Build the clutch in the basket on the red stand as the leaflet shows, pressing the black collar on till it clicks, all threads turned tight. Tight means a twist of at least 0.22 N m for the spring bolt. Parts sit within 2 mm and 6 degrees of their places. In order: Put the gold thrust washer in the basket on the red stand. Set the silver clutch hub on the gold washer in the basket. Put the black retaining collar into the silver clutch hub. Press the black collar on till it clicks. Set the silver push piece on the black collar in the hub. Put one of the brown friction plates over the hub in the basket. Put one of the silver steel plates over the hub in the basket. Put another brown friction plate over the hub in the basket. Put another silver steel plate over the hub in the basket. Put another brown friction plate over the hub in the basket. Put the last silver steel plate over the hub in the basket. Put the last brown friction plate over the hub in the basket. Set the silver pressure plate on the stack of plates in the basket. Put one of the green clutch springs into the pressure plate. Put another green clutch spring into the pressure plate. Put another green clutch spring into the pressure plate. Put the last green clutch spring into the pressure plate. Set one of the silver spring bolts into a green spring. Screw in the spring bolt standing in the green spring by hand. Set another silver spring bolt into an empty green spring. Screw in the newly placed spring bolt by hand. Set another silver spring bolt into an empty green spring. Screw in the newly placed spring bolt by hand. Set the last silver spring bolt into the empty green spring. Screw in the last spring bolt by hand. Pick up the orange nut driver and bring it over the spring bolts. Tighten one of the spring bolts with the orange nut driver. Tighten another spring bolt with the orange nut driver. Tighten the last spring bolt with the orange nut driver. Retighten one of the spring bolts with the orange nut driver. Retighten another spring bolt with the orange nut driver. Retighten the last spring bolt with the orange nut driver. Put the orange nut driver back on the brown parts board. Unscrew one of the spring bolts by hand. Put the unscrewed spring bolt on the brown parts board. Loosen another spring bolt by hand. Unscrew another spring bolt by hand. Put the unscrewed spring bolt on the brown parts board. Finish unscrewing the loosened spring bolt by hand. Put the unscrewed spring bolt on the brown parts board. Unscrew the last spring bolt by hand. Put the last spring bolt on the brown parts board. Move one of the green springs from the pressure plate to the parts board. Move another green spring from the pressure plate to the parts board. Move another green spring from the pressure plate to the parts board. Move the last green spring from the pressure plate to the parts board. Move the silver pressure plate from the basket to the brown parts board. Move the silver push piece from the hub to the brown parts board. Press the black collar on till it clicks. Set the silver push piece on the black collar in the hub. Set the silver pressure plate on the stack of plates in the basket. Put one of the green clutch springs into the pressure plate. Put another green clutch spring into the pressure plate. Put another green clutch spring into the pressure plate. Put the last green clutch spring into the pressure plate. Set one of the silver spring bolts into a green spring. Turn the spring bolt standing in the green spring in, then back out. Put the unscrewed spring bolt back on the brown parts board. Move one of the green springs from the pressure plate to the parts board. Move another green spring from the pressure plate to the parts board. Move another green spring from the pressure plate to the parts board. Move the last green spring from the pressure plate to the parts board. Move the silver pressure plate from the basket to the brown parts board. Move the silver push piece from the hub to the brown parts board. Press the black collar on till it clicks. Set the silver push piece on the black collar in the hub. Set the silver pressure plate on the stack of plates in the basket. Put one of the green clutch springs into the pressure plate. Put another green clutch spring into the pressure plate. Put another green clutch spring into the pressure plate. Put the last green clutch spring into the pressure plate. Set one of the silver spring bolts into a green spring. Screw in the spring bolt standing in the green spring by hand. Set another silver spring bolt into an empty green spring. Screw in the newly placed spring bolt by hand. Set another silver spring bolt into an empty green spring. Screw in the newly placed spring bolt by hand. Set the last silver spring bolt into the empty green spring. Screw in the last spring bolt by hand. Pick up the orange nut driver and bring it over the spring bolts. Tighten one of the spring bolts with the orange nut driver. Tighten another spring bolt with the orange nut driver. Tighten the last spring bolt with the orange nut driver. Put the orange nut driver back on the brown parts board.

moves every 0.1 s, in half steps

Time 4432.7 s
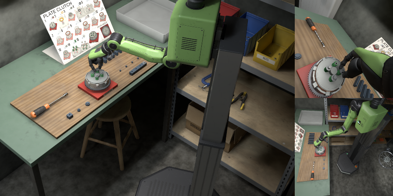C543 R450830663502599510403500526000t504537625i526556626m507544576r490541568e544789637

Rt506502499i496498498
Rt507501499i495498498
Rt509501499i495498498
Rt509502500i495497499
Rt509503499i495496499
